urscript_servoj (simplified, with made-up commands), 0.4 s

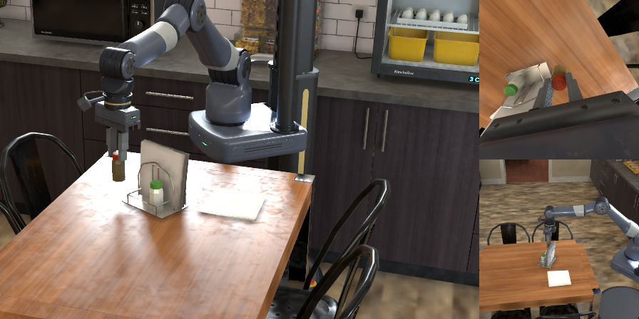R joints -41 58 37 -1 83 16, 544 414 113, 4 2 -100, 41 -91 0, 27. Torso joints 446. Camera 1037 2112 846, -40 -83 -39, -91 42 3
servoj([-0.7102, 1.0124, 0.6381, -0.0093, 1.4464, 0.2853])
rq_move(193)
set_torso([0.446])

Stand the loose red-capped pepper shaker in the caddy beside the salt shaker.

servoj([-0.8000, 1.0767, 0.5250, -0.0125, 1.4972, 0.3657])
rq_move(203)
